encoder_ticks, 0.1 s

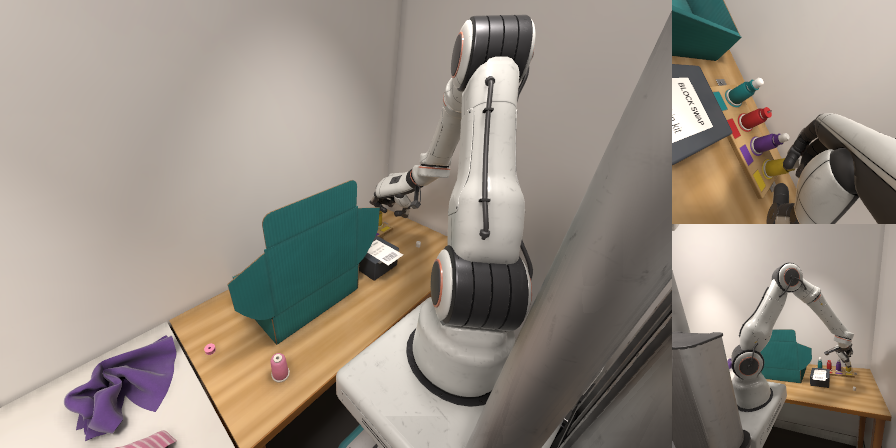R joints 48 27 113 -88 -32 39, 548 -393 112, 16 -36 -92, 94 34 4, 12, tips 24 43 155, 25 91 157, 9 61 105, -14 58 93, -30 56 83. Torso joints 562. Base. Camera -63 377 675, 65 -54 -53, -64 -77 -1
2596,2361,3334,1051,1681,2488,12,24,43,155,25,91,157,9,61,105,-14,58,93,-30,56,83,562,0,0,2048

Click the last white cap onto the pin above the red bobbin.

2648,2356,3374,1094,1690,2421,12,24,43,155,24,90,157,9,62,105,-14,57,93,-30,55,84,562,0,0,2048
